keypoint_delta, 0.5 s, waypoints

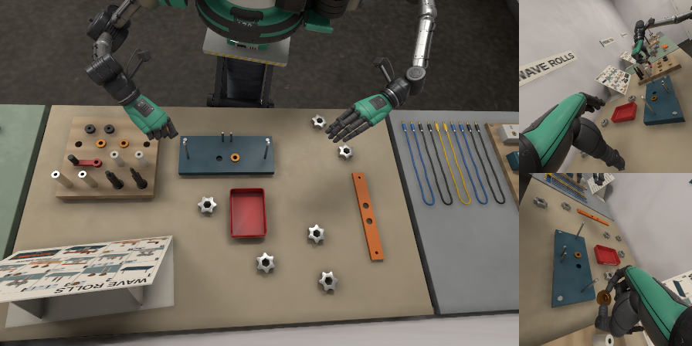R -204 766 449, 4 100 -3, 82 -5 -57, 14, tips 17 26 107, 18 66 108, 6 45 63, -10 42 56, -22 41 51. L 298 709 453, -42 87 -27, 73 50 46, 96, tips 15 12 123, 21 -106 124, 4 -106 125, -13 -107 122, -28 -104 102. Base. Camera 924, 9 91 40, 100 -9 0

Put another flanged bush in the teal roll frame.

R614532493514499491491500507t501509496i502489495m500500500r500500500l501499501 L500500500t500500500 B500500500
